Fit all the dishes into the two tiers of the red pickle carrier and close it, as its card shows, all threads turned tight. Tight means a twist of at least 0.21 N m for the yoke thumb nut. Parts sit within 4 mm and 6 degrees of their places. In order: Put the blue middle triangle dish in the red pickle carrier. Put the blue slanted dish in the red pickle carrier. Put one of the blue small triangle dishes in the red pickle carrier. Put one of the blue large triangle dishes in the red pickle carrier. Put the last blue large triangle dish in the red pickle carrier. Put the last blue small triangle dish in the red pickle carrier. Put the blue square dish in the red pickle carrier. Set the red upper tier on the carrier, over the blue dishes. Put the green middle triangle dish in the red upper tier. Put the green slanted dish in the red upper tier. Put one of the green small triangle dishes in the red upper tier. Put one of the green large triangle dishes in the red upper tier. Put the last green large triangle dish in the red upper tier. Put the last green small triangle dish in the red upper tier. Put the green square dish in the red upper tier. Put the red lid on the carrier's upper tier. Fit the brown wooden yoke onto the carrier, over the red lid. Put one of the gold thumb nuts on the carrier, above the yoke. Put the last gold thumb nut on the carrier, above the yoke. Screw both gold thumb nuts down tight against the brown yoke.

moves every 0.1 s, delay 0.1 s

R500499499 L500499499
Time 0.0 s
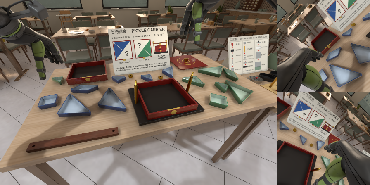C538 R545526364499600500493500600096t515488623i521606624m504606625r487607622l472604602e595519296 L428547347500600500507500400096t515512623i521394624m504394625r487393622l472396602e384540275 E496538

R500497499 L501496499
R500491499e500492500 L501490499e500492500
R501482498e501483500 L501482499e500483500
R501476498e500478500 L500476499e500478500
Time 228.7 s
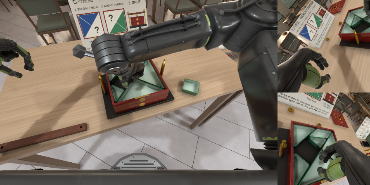C555 R493589325498600494528506596018t515530624i524563625m507563625r490540566l479539559e560531314 L411569320500600500462500407018t515470624i524436625m507436626r490460566l478461560e369550237 E500555

R546485498496470500500
R545488501496469500500e571514478
R545491504497469500500e567518472
R545494507497470499500
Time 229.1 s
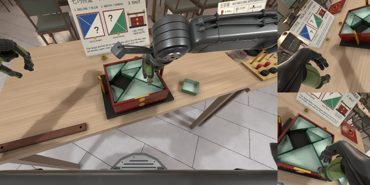C555 R513584325501599490483510598018t515530624i524563625m507563625r490540566l479539559e591532307 L411569320500600500462500407018t515470624i524436625m507436626r490460566l478461560e368550237 E500555

R546495510497469499500
R546498514497469499500
R545500517498469498500
R545502520498469498500
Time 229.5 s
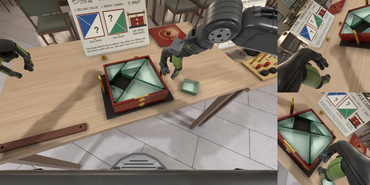C555 R533582330508599488442514580018t515530624i524563625m507563625r490540566l479539559e614540292 L411569320500600500462500407018t515470624i524436625m507436626r490460566l478461560e368550237 E500555

R544505523498470498500
R539510524499473498500
R533516522499477498500
R525528519500482498500
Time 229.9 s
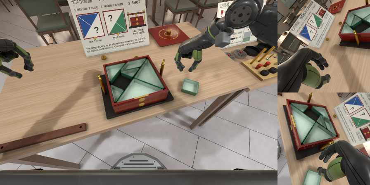C555 R550586341515598491414518549018t515530624i524563625m507563625r490540566l479539559e620545285 L411569320500600500462500407018t515470624i524436625m507436626r490460566l478461560e368550237 E500555

R516537514500488499500e497513503
R509540507500494499500e500512500
R504538502
R501531499
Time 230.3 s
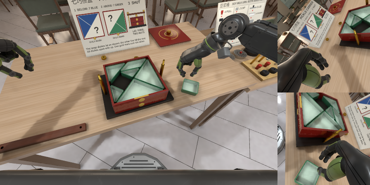C555 R557602346518598492408519535018t514530624i524563625m507563625r490540566l479539559e619551286 L411569320500600500462500407018t515470624i524436625m507436626r490460566l478461560e368550236 E500555

R500522499
R500511499
R500503499
hold
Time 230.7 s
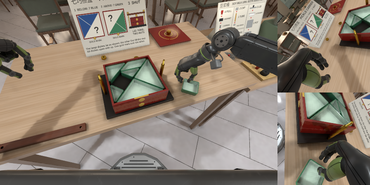C555 R557610346518598492409519536018t514530624i524563625m507563625r490540566l479539559e619555286 L411569320500600500462500407018t515470624i524436625m507436626r490460566l478461560e368550236 E500555

hold
R502507500501499501500
R502516501
R502517501501500501500
R501513500
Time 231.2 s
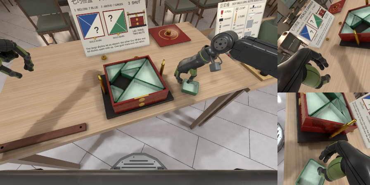C555 R557614347517598493408518535018t514530624i524563625m507563625r490540566l479539559e619557286 L411569320500600500462500407018t515470624i524436625m507436626r490460566l478461560e368550237 E500555

R501507499
R500502499
hold
hold
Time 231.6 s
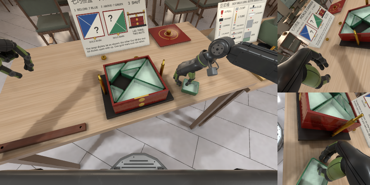C555 R557618347516598494408518535018t514530624i524563625m507563625r490540566l479539559e619559286 L411569320500600500462500407018t515470624i524436625m507436626r490460566l478461560e368550237 E500555

Rt501504500i499495500m500496500
hold
Rt500504500i500495500m500496500
Rt500504500i500495500m500496500
Ri500495500m500496500
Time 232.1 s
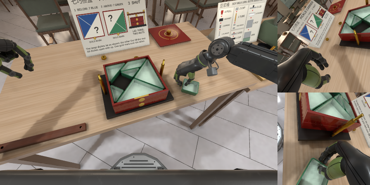C555 R557618347516598494408518535010t515534624i524559625m507559625r490540566l479539559e619559286 L411569320500600500462500407018t515470624i524436625m507436626r490460566l478461560e368550237 E500555

Rt500504500i500494500m500496500
Rt500504500m500496500
Rt500504500i500500499m500496500
R501499499t500502499i499497499m500499500
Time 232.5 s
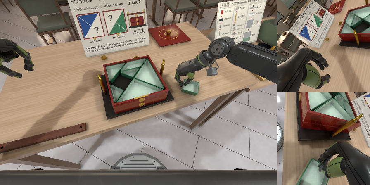C555 R557618347516598494408517535002t515537625i524554626m507554625r490540566l479539559e619559286 L411569320500600500462500407018t515470624i524436625m507436626r490460566l478461560e368550236 E500555

Rt501508497i498494498m499498498r500500499l500500499
Rt501514495i498491497m499495497r500500497l501500497
Rt502515494i498491496m499494496
Rt502515494i498491497m500494497r500500497l501501497
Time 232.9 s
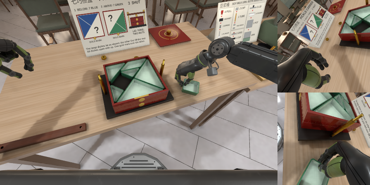C555 R557618347516598494408518535000t515538624i524553626m506554625r490540564l479539558e619559286 L411569320500600500462500407018t515470624i524436625m507436626r490460566l478461560e368550236 E500555

Rr500500497
Rl500500498
Rr500500497l500500498
R500496499
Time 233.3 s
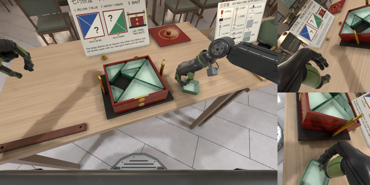C555 R557618347516598494408517535000t515539624i524552626m507553624r490540561l479540555e619559285 L411569320500600500462500407018t515470624i524436625m507436626r490460566l478461560e368550236 E500555

R500486499500501500500r500501497l500501498
R498474497500503500500
R492464493500507500500e503484498
R485459488500511500500r499501499l500501498e503480498
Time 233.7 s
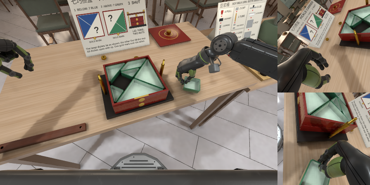C555 R557612346516598494409517537000t515539624i524552626m507553624r490541558l479541553e620557285 L411569320500600500462500407018t515470624i524436625m507436626r490460566l478461560e368550236 E500555

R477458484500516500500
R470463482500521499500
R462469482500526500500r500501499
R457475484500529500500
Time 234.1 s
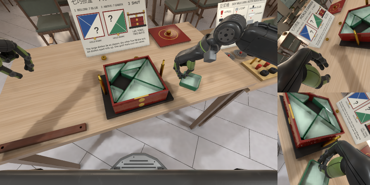C555 R547595340515598490420518557000t515539624i524552626m507553624r490542557l478542551e619549286 L411569320500600500462500407018t515470624i524436625m507436626r490460566l478461560e368550236 E500555

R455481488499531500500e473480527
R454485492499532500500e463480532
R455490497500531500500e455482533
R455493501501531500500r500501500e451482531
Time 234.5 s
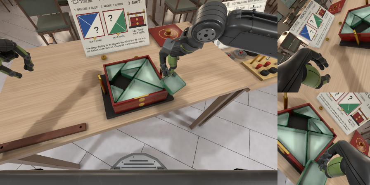C555 R527586335509598484453518587000t515543622i523550625m506551623r490542556l478542551e608540297 L411569320500600500462500407018t515470624i524436625m507436626r490460566l478461560e368550237 E500555

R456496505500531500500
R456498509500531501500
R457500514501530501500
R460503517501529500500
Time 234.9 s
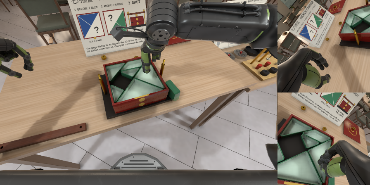C555 R507585337500598481497519598000t515543622i523550625m506551623r490543556l478542551e584534310 L411569320500600500462500407018t515470624i524436625m507436626r490460566l478461560e368550237 E500555

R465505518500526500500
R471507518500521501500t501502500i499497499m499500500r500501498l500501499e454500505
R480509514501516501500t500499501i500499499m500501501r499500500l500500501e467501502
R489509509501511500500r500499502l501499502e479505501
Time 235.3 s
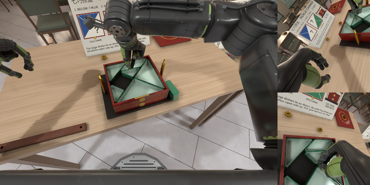C555 R490587345493598482535520592000t515543622i523550625m506551624r490543556l478542550e562534315 L411569320500600500462500407018t515470624i524436625m507436626r490460566l478461560e369550237 E500555

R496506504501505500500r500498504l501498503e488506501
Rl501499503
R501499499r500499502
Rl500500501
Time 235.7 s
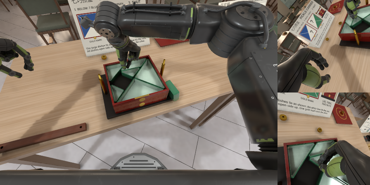C555 R487590348492598483544519588000t515542623i524551625m506552624r490542559l479541553e556536315 L411569320500600500462500407018t515470624i524436625m507436626r490460566l478461560e369550237 E500555

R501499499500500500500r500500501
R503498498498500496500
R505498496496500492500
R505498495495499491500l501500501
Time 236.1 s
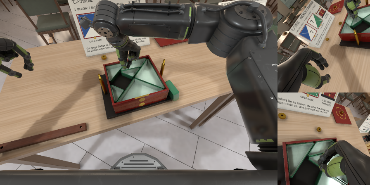C555 R488590347496598481545519588000t515542623i524551625m506552624r490541560l478541554e555535315 L411569320500600500462500407018t515470624i524436625m507436626r490460566l478461560e368550237 E500555

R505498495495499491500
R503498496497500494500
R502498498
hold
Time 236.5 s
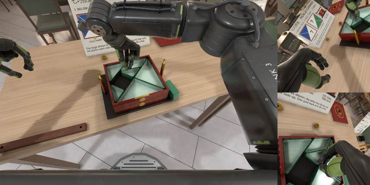C555 R489590346506597476546519587000t515542623i524551625m506552624r490542560l479541555e550534314 L411569320500600500462500407018t515470624i524436625m507436626r490460566l478461560e369550237 E500555

hold
R509492497501498504500
R519484494501496508500t500498500i500501500m500503500r500499501l500499501
R531481492500494513500t500493501i500508501m500507501r500500502l501499503
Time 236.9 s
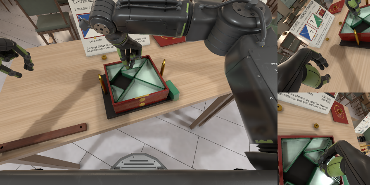C555 R492587345503597477544520588000t515542623i524551625m506552624r490541561l479540555e553534314 L411569320500600500462500407018t515470624i524436625m507436626r490460566l478461560e369550237 E500555

R540483490500492517500t500489501i501512501m500510501r500501503l500499504
R547487490500491519500i500510501r500501503e577507485
R549490492500490520500i500506500r500500502
R548494493500489521500m500502500l500500501
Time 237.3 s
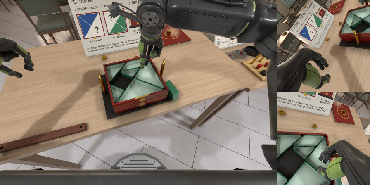C555 R508581342481595477526528592016t515531624i524562626m506562625r490542564l479539559e582535311 L411569320500600500462500407018t515470624i524436625m507436626r490460566l478461560e368550237 E500555

R546499494500489521500r500499501
R544503496500489522500
R542506498500490522500r500499501
R540509499500490521500
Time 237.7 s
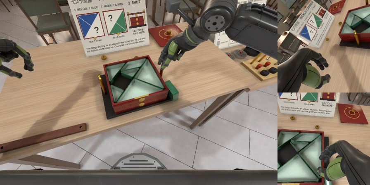C555 R527581340455585472501532595018t515530624i524564626m506564625r490541565l478539560e612546294 L411569320500600500462500407018t515470624i524436625m507436626r490460566l478461560e368550236 E500555

R537511500500490521500
R533514501501490521500
R530516503501489521500
R526520505501489522500
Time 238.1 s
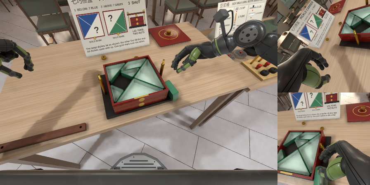C555 R542586340436568464477527593018t515530624i524564626m506564625r490540566l479539560e626557276 L411569320500600500462500407018t515470624i524436625m507436626r490460566l478461560e368550237 E500555

R522523506501489522500
R516526506501490521500
R510528506501490520500
R501529505501491518500e484528513
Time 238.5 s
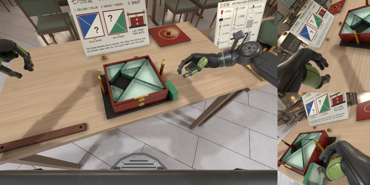C555 R550596343423545454456515588018t515530624i524564626m506564625r490540566l479539560e626568272 L411569320500600500462500407018t515470624i524436625m507436626r490460566l478461560e368550237 E500555

R493527503501493515500
R489520500501496509500
R488512497500498504500e491517503
R492504497500499501500e495511501
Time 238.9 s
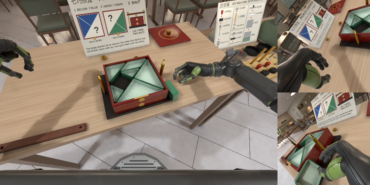C555 R547606344421531448446504584018t515530624i524564626m506564625r490540566l479539560e619579277 L411569320500600500462500407018t515470624i524436625m507436626r490460566l478461560e368550236 E500555

hold
hold
R501499500
R500500500
R496501498499499502500
